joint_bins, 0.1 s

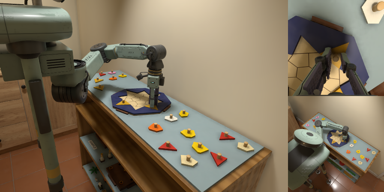R joints -54 100 73 125 -109 -97 -28, 589 -69 43, 0 0 -100, -72 -69 0, 22. Torso joints 598. Base. Camera 71 -745 457, 52 75 -41, 84 -55 5

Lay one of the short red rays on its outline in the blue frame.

128 130 125 126 125 126 128 46 128 128 128 128
